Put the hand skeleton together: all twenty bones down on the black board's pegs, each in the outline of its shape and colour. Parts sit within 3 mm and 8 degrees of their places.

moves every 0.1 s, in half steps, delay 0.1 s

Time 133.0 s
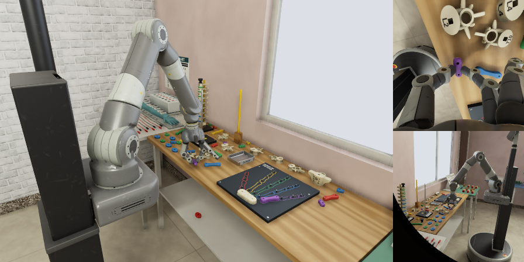C522 R495648532506600502595494530009t500482676i530614666m500515678r470614666e457502479

R548464463500478500500
R572474446500468500500
R590490429500462500500
R599498424500460500500
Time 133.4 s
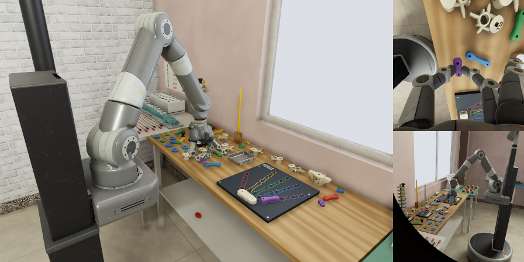C522 R510643521505600503586494550009t500482676i530614666m500515678r470614666e466498469

R599500422499460502500
R599500422499460502500
R602500421500460500500
R602500421501460498500
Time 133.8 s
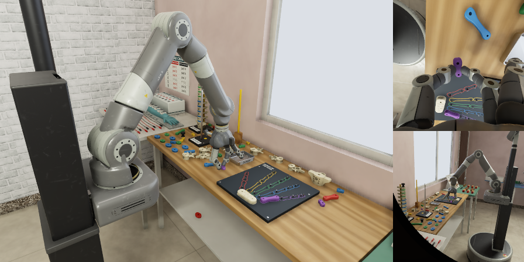C522 R529643506504600504569495572009t500482676i530614666m500515678r470614666e477499461

R599500422500460500500
R599500422498460499500
R601500423499460497500
R601500423501460498500
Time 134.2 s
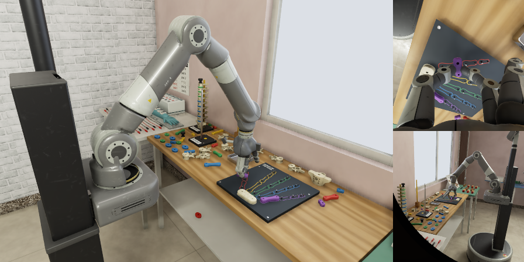C522 R554643486503600505541494591009t500482676i530614666m500515678r470614666e494503446

R599500422500460500500
R600500420500458500500
R598502426501460498500
R586508434501464498500
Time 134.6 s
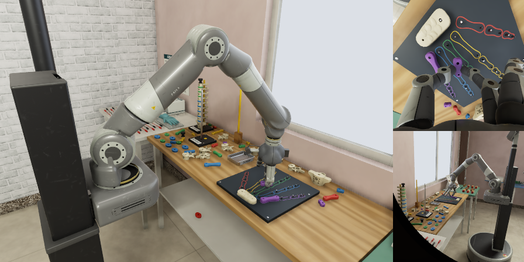C522 R576643469501600506511494599009t500482675i530614666m500515678r470614666e506511434

R568516446498468499500
R543518468498480499500
R524516484501490498500
hold
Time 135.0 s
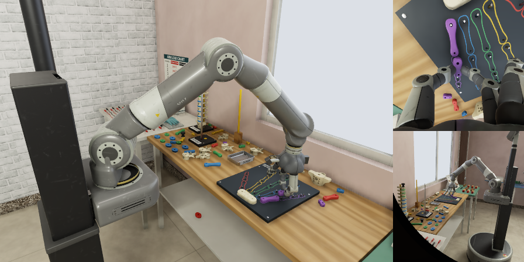C522 R587647461499600506494494600009t500482675i530614666m500515678r470614666e513518429

R501502498
hold
hold
R498502499498498499500
